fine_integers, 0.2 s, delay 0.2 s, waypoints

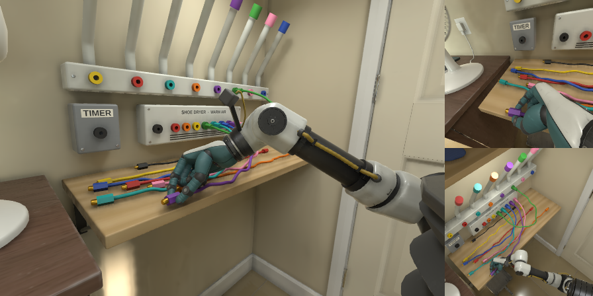R 490 -203 804, 20 66 -73, 94 -33 -4, 4, tips 13 34 124, 16 61 125, 7 44 63, -10 42 56, -22 42 52. Base. Camera 258 113 979, 40 -90 -20, -91 -41 3
49047,-20257,80443,-20957,-14697,-7976,351,1331,3409,12424,1557,6070,12472,659,4449,6323,-997,4245,5629,-2221,4198,5170,0,0,0

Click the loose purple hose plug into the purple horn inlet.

49293,-20360,83285,-20959,-14698,-7969,0,1631,4909,11924,1758,4770,12072,659,4550,6225,-997,4323,5619,-2216,4197,5053,37,58,-2
